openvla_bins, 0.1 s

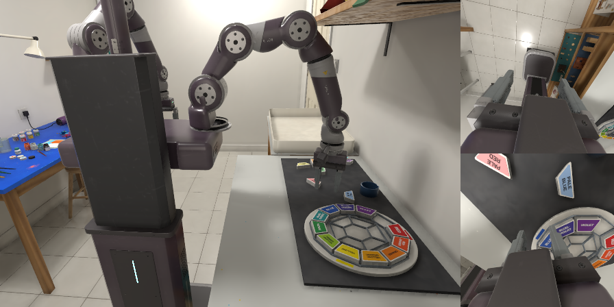R 316 106 857, 3 93 38, 91 14 -40, 49. L -286 -117 1142, 3 92 38, 99 1 -12, 94. Base. Camera 1342, -4 -92 -38

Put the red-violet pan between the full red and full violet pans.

138 119 148 127 118 124 132 128 128 128 128 128 128 255 128 128 128
